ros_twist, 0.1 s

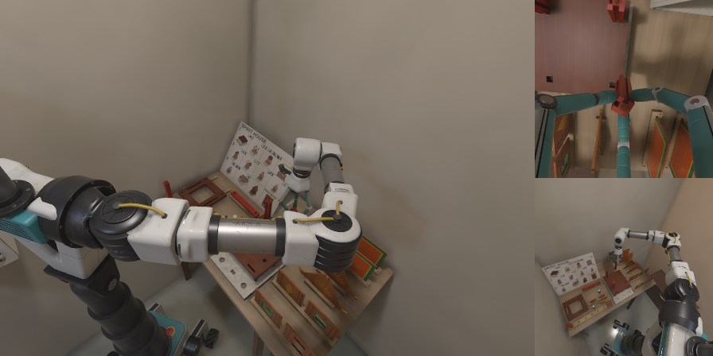R 464 -480 239, 2 -1 -100, 57 -82 2, 19, tips 0 -15 199, 14 8 199, -14 8 199. Base. Camera -206 -522 1037, 70 16 -69, 29 -96 7

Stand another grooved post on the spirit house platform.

twist: {linear: {x: -0.058, y: -0.021, z: -0.044}, angular: {x: -0.02, y: -0.01, z: 0.63}}
gripper: {position: 0.004}
thumb: {thumb_x: 0.000, thumb_y: 0.000, thumb_z: 0.000}
index: {index_x: 0.000, index_y: 0.000, index_z: 0.000}
middle: {middle_x: 0.000, middle_y: 0.000, middle_z: 0.000}
cmd_vel: {linear: {x: 0.000, y: 0.000}, angular: {z: 0.00}}
